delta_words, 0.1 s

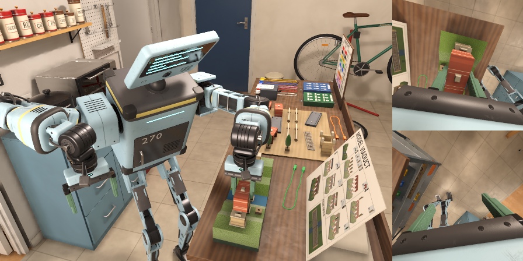R -325 573 642, 0 100 0, -84 0 -54, 110. L 121 622 709, 0 100 0, -95 0 33, 44. Base. Camera 788, -2 48 88, 100 5 0

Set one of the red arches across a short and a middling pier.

R right 0 L left 3 down 5 away 5 tipaway 1 close 10 B500500500
